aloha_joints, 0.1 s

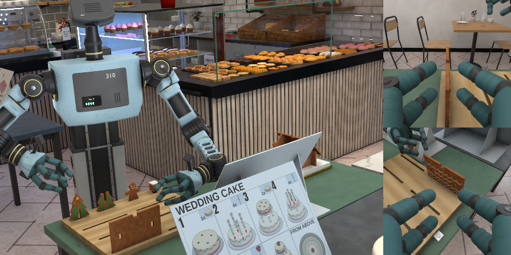R joints 9 52 -3 110 93 -62 48, 512 -221 198, 45 72 -53, 84 -54 0, 24, tips 19 -20 131, 19 20 131, -19 20 131, -19 -20 131. L joints 29 19 -23 67 108 -62 3, 580 54 122, 27 -95 -14, -96 -27 0, 23, tips 18 20 131, 19 -20 131, -19 -20 131, -19 20 131. Torso joints 714. Base. Camera 1935 -382 736, -89 36 -28, 38 92 -5
[0.502, 0.331, -0.394, 1.169, 1.892, -1.088, 0.048, 0.21, 0.018, 0.020, 0.131, 0.019, -0.020, 0.131, -0.019, -0.020, 0.131, -0.019, 0.020, 0.131, 0.149, 0.910, -0.057, 1.926, 1.619, -1.084, 0.836, 0.22, 0.019, -0.020, 0.131, 0.019, 0.020, 0.131, -0.019, 0.020, 0.131, -0.019, -0.020, 0.131, 0.714, 0.000, 0.000, 0.000]

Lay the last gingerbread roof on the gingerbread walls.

[0.538, 0.237, -0.392, 0.927, 1.904, -1.127, -0.143, 0.18, 0.018, 0.017, 0.131, 0.019, -0.016, 0.130, -0.019, -0.016, 0.130, -0.019, 0.016, 0.130, 0.149, 0.910, -0.057, 1.925, 1.619, -1.085, 0.835, 0.22, 0.019, -0.019, 0.131, 0.019, 0.020, 0.131, -0.019, 0.020, 0.131, -0.019, -0.020, 0.130, 0.714, 0.000, 0.000, 0.000]
